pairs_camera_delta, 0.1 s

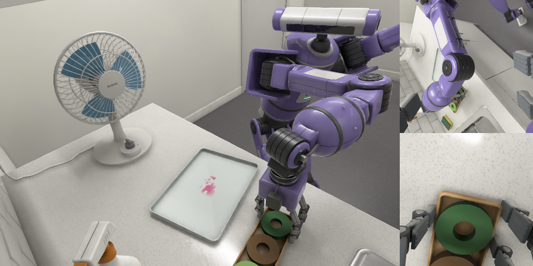R 208 232 677, 10 81 58, 82 27 -51, 85. L 624 -252 574, -56 55 62, 83 39 40, 128. Camera 618, -10 -81 -58

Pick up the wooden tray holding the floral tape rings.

R: position x=-6 y=-14 z=-6 rotation rx=+0.5 ry=-1.1 rz=+0.2 grip=-12
